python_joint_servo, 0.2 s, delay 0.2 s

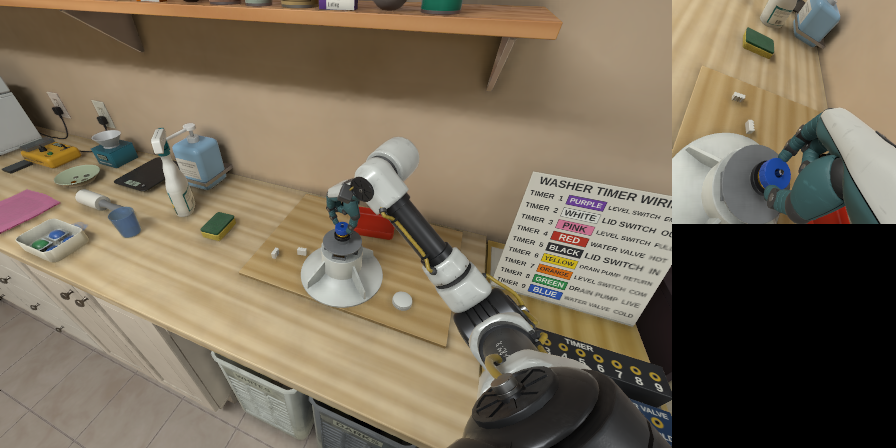R joints 22 43 113 47 -92 7, 492 -374 1082, -1 0 -100, 98 18 0, 15, tips 15 26 124, 15 68 125, 7 44 67, -10 40 59, -21 39 54. Torso joints 424. Base. Head -35 40. Camera 64 -55 1537, 62 -44 -65, -57 -82 0
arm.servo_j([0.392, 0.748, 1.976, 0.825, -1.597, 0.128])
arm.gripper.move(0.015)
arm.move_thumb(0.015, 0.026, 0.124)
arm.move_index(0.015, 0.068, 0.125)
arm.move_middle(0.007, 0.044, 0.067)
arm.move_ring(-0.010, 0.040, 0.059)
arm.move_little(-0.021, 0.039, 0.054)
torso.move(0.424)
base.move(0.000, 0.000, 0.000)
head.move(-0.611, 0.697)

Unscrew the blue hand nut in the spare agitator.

arm.servo_j([0.383, 0.744, 1.971, 0.820, -1.589, 0.122])
arm.gripper.move(0.000)
arm.move_thumb(0.016, 0.043, 0.120)
arm.move_index(0.017, 0.053, 0.121)
arm.move_middle(0.007, 0.045, 0.062)
arm.move_ring(-0.011, 0.042, 0.056)
arm.move_little(-0.021, 0.040, 0.052)
